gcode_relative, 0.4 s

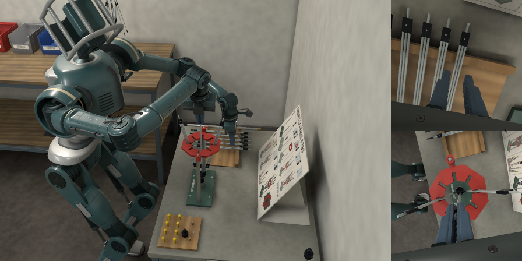R 475 -16 345, -5 26 -97, 98 18 0, 4. L 538 261 65, 11 2 -99, 17 -99 0, 21. Base. Camera 828 -1162 1149, -25 78 -58, 95 30 -2

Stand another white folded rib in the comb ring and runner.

T1 G91 G1 X0.2 Y-0.1 Z-7.5 A0.0 B0.0 C0.0 S0.0
T2 G91 G1 X-7.7 Y-1.0 Z-30.1 A-1.0 B4.5 C-0.3 S21.3
